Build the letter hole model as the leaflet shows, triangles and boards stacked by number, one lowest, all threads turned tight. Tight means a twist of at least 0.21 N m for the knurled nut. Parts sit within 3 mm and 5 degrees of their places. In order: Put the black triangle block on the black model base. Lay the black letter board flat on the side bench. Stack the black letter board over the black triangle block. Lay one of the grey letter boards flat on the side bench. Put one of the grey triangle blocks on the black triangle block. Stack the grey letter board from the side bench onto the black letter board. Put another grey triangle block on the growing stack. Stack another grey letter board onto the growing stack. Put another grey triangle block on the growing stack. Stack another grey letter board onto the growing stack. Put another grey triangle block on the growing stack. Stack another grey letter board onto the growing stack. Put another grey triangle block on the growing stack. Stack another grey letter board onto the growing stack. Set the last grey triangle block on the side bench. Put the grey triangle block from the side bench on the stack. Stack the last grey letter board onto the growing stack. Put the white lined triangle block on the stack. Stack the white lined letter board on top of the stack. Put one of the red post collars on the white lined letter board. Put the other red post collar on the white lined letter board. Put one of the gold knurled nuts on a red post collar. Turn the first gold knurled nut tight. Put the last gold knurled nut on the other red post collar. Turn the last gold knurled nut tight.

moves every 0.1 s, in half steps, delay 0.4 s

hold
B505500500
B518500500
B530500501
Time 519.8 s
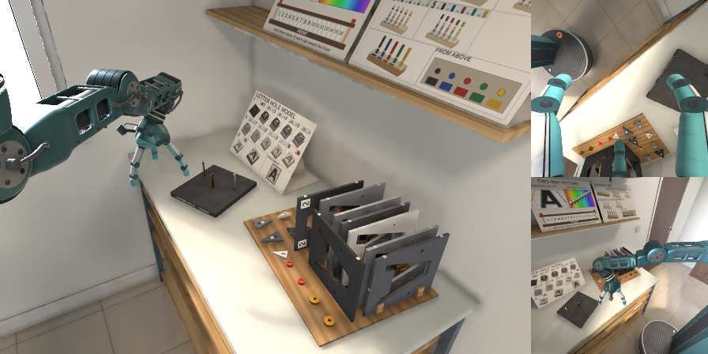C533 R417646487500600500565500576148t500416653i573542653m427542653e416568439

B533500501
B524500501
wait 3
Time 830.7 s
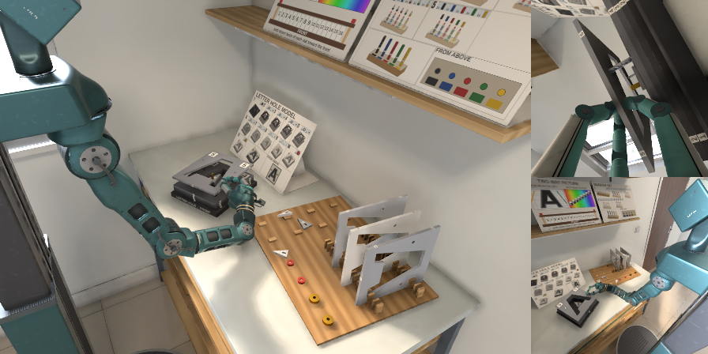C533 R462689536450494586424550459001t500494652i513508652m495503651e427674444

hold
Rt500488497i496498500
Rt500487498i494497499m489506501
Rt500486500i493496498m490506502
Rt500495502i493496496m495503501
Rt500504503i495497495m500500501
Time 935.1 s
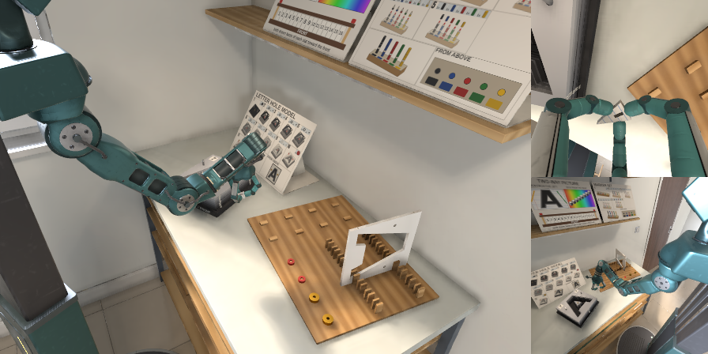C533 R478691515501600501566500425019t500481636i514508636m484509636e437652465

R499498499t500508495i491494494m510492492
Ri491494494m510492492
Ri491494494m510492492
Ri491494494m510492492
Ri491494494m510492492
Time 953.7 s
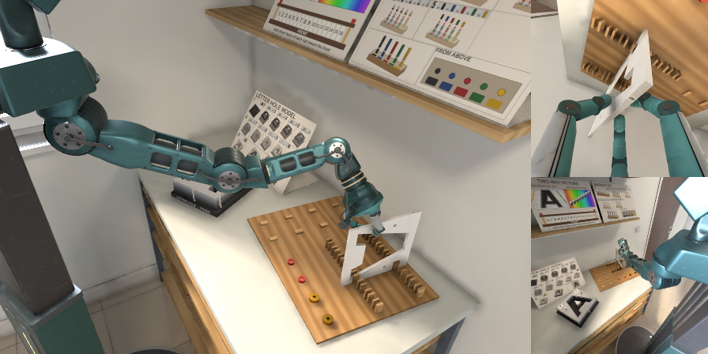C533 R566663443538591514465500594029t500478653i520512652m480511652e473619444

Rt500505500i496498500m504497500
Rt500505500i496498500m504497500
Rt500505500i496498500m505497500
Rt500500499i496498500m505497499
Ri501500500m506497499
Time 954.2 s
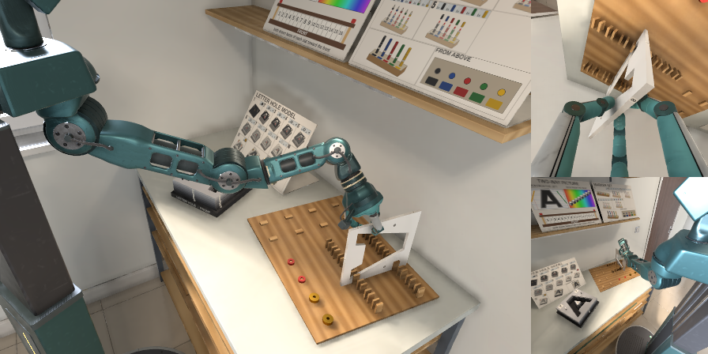C533 R566663443538591514465500594019t500484653i516509652m484509653e473619444

Rt500500499m506496499
hold
Rm506497500
Rt500507497i493496496m509495495
Rt500520489i477487485m524486482
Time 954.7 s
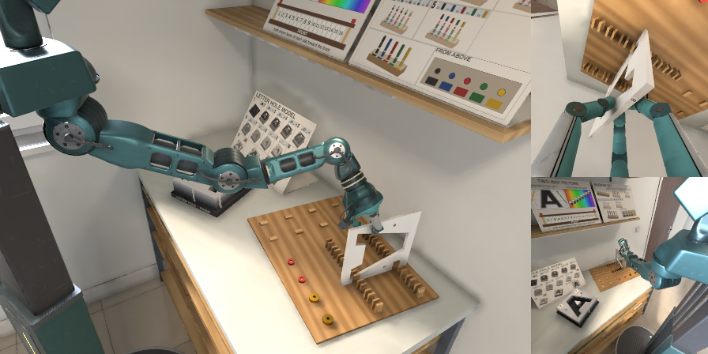C533 R566663443538591514465500594013t500484653i513508653m490506653e473619444

Rt500531480i466480471m535480466
Rt500534476i469482471m536479461
Rm535480464
Rm534480464
hold
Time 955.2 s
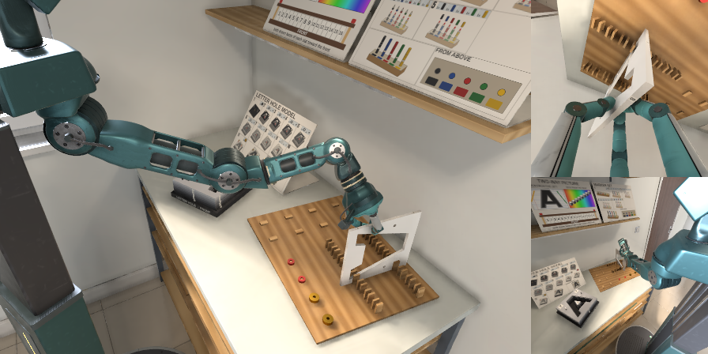C533 R566663443538591514465500594002t500485653i506503648m495503651e473619444

hold
R500488500
R500476500
R501456501
R500444500
R500458500
R499484499m533480465
R497498500
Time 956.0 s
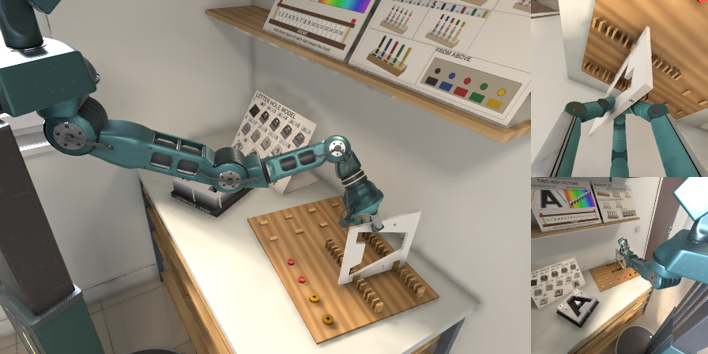C533 R566661443538591514465500594002t500485652i505503648m495503651e473619444

hold
hold
R500476500
R496456504501498501500
R478452529510494510500
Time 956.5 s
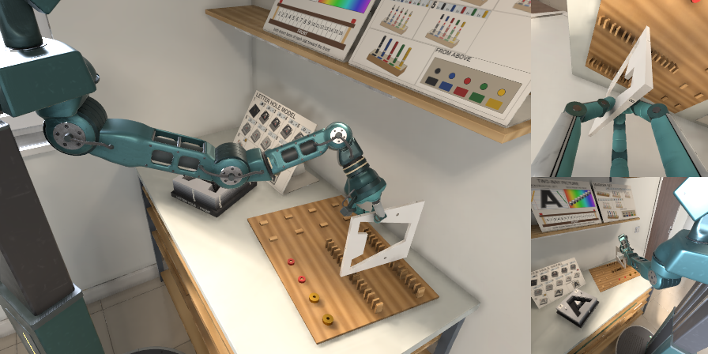C533 R566653443538591514465500594002t500485652i505503648m495503651e474616444

R456466552516490520500m533480466
R456482558518488519500
R466496551518490513500
R472502546518492510500
R473504544518492510500t500534476m533480466
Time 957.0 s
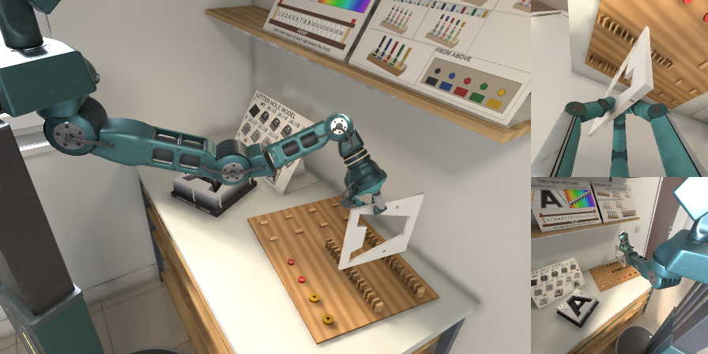C533 R564647445535592517463496593002t500485652i505503648m495503651e475613444

R472508543518490510500m533480466
R470508542517490509500m533480466
R469510540517492509500m532480466
R470510542517492509500m532480466
R469512540518492510500m532479467
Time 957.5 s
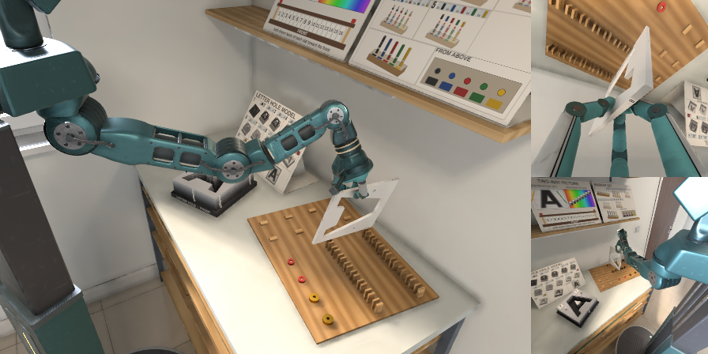C533 R554645459520592535457476587002t500485652i505503648m495503651e474614446

R468510539518492510500m532479467
R468512539518492508500m532479467
R466512540518492508500m532479467
R466512540517492509500m532479467
R465510539517492509500m532479467
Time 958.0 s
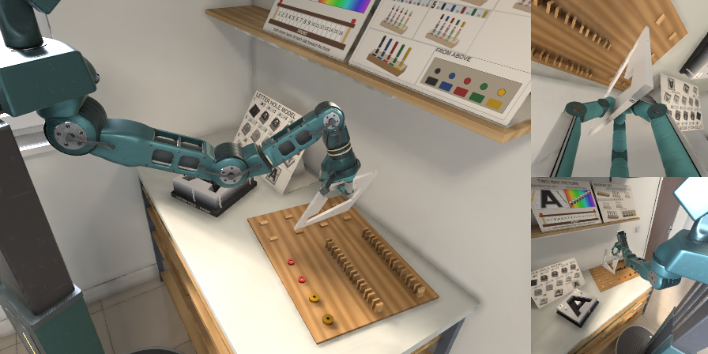C533 R544648472507586551453458578002t500485652i505503648m495503651e472619447

R464510537517492509500m532479467
R461512540518490510500m532479467
R449512551522488512500m532479467
R433516563528486515500m532479467
R423518570532484517500t501534475m532479467
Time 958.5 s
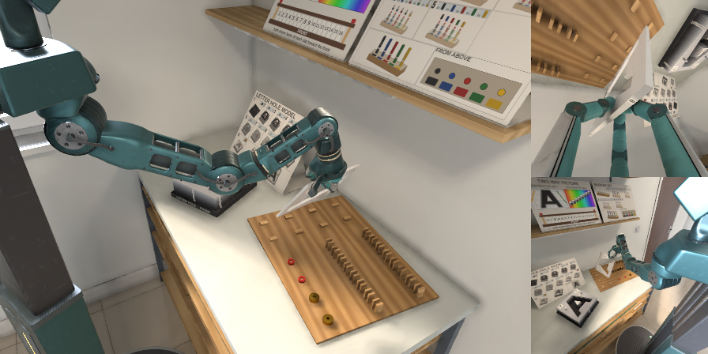C533 R536650482498578563452444568002t500485652i505503648m495503651e470624448

R422516571535484517500m532479467
R420514570533486518500m532479467
R419512566532488519500m532479467
R417514564532490519500t501534476m532479468
R416518563531492521500t501534476m531479468
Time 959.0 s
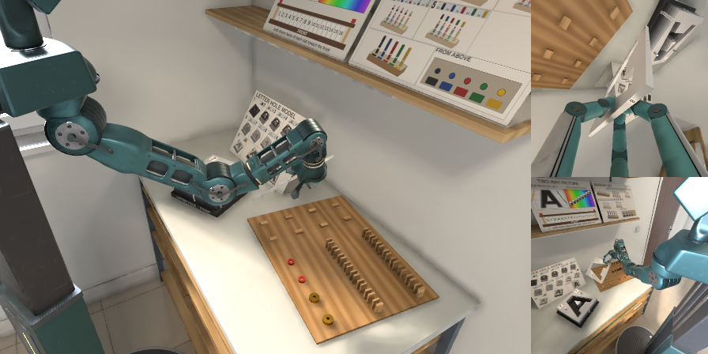C533 R520654497481561577453426548002t500485652i505503648m495503651e464634449

R412526558525494523500t501534476m531479468
R412532553522494526500t501534476m531479468
R411536548519494526500t501534476m531479468
R411538545518494527500t501534476m531479468
R411542543516496529500t501534476m531479468
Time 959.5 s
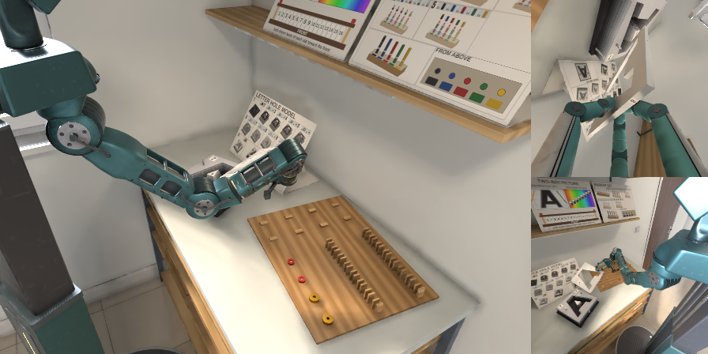C533 R497658515464532588465408519002t500485652i505503648m495503651e452647451

R414546540513496529500t501534476m531479468
R427548533512494524500t501534475m531479468
R446548524511494517500t501534475m531479468
R470546512507498510500t501534475m531479468
R490538504t501534476m531479468
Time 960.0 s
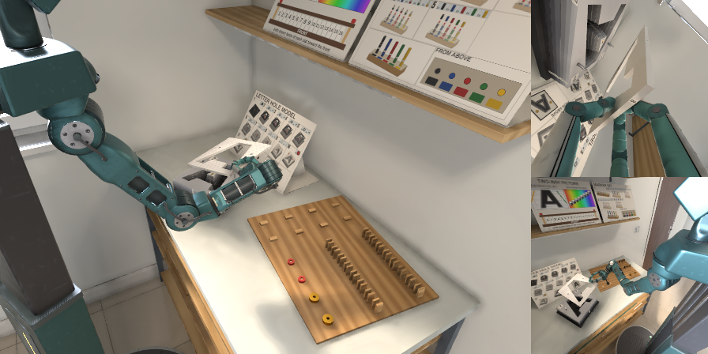C533 R472667528455507589488401502002t500485652i505503648m495503651e436658452

R500522500500500500500t501534476m531479468
Rm531479468
Rt501534475m531479468
Rt501534475m531478468
R500500500t501534475m531478468
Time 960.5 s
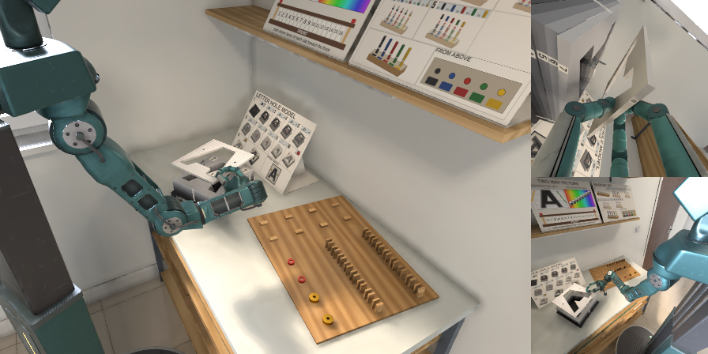C533 R460678534453494588503400495001t500485652i505503648m495503651e429662452

R500508500496498498500t501534475m531478468
R500516500489496497500t501534475m531478468
R500512500t501534475m531478468
Rt501534475m531478468
Rt501534476m530478469
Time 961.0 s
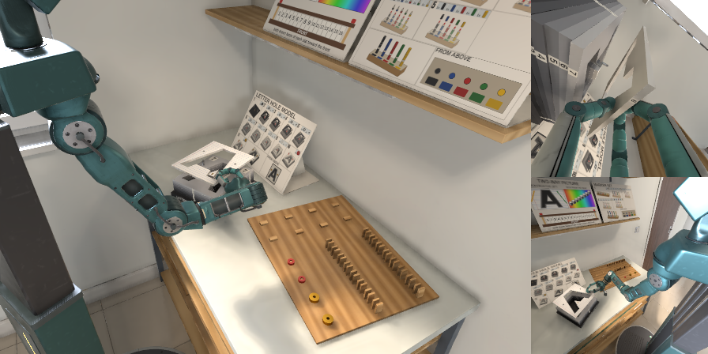C533 R460680534452495588502400495001t500485652i505503648m495503651e429661452

Rt501534476m530478469
Rt501534476m530478469
Rt501534476m530478469
R499504501501498501500t501534476m530478469
R497508500t501534476m530478469
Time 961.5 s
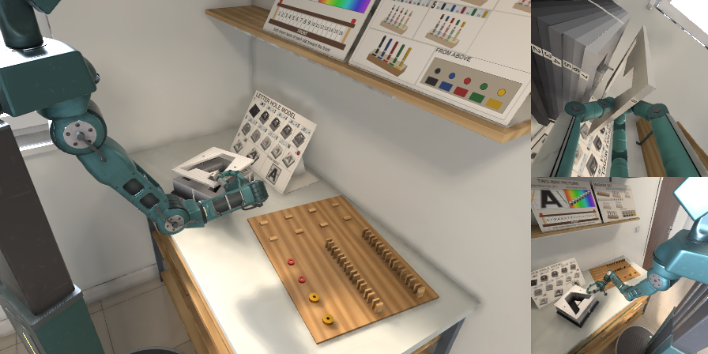C533 R460682534451500587501400500001t500485652i505503648m495503651e430661453

R499510501503498500500t501534476m530478469
R500512500t501534476m530478469
R500508500t501534476m530478469
R500504500500500500500t501534476m530478469
Rt501534476m530478470
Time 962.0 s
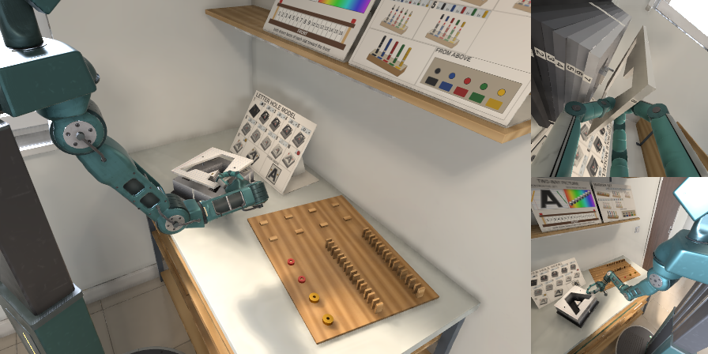C533 R460683534450499587501400500001t500485652i505503648m495503651e430661453

Rt501534475m530478469
Rt501534476m530478470
Rt501534476m530478470
Rt501534476i471483472m530478470
R501502499494500497500t501534476m530478470
R500504500485500492500t501534476m529478470
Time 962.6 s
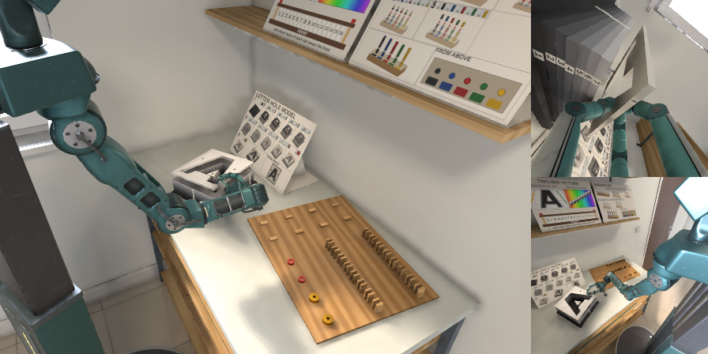C533 R460685534450499586501400500001t500485652i505503648m495503651e431660454

R499504501478500488500t501534476m529478470
R499504501475500485500t501534476m529478470
R499504501475500485500t501534476m529478470
R499504501474500486500t501535475m534480463
R500502503478500488500t501535475m534480464
Rt501536474
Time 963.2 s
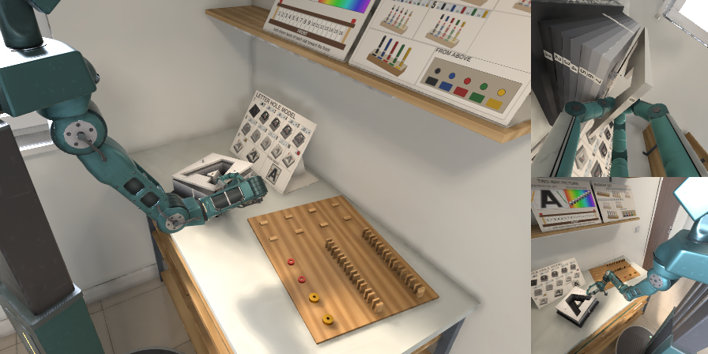C533 R460686534450513586494401512002t500485652i505503648m495503651e430660454

R500502500t500535476
hold
hold
Rt500502499i507504503m503498495
Rt500503499i514508505m490506501
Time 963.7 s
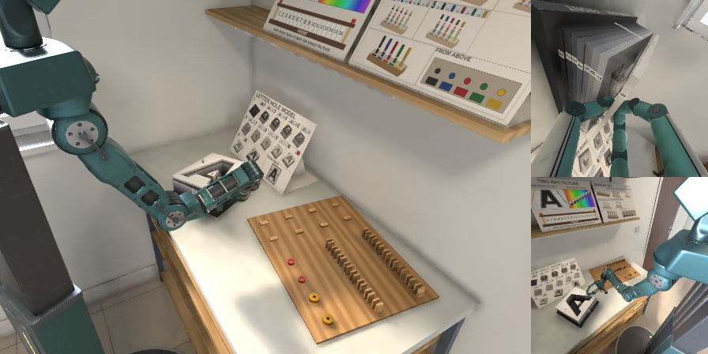C533 R459687534452531582485405527002t500483653i505503647m495503651e429660456

Rt500504498m489506501
R500500500497500500500t500506497m488507502
Rm488507501
Rm487508501
Rt500502500m486508502
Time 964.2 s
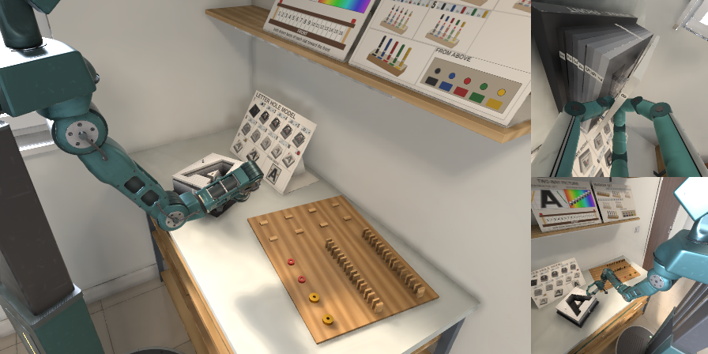C533 R459687534452531582485405527011t500483653i512507650m491505650e429660456

Rt500499501m496503501
Rt500496503m505497501
Rt500493503m509495500
Rt500493502
Rm504497499
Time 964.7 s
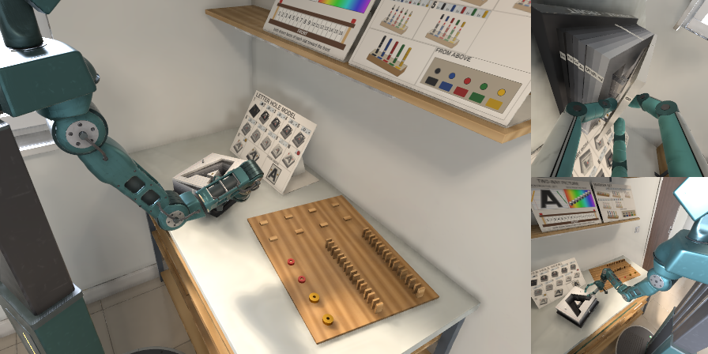C533 R459687534452532582485405528029t500487652i518511652m472516653e429660457

Rt500499499
R499502499t500503498
R490502490t500506497
R485500481t500508497
R489500486494500497500t500508497
R495500494490500493500t500506499
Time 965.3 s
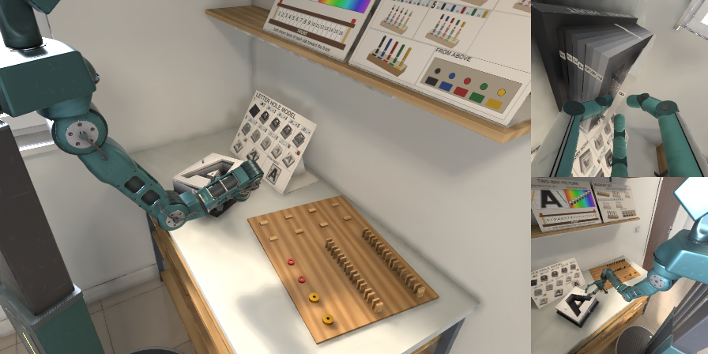C533 R459687534452532582485405528026t500480654i518511652m481511653e429660457

R499500501489498491500t500503500
R500500500489498491500t500499502m502499500
R506500489t500496502m504498499
R512500478497500500500t500494502m505497499
R515500472t500494500m503498499
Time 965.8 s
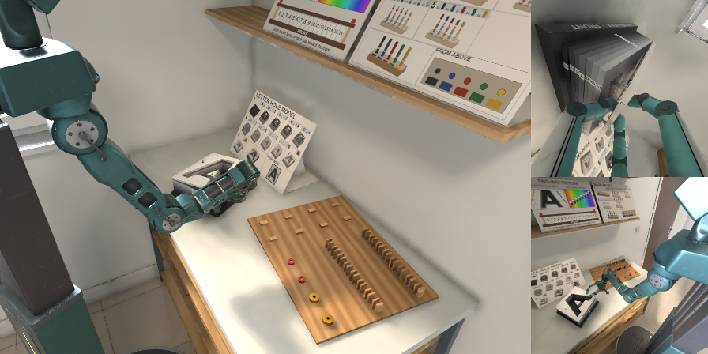C533 R457688531453537580481407532022t500488651i518511652m480512653e427662456

R518498469m499500500
R522488460t500501499
R525480457t500504499
R518484469m498501500
hold
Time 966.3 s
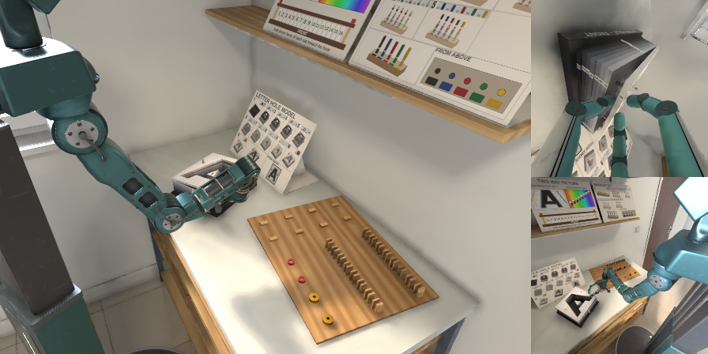C533 R460688527454542578479409536023t500481654i518511652m484509652e428661454

hold
hold
hold
R510492513499492496500t500503500i498499500m502499500
R518484527497484491500t500505500i496498500m504498500
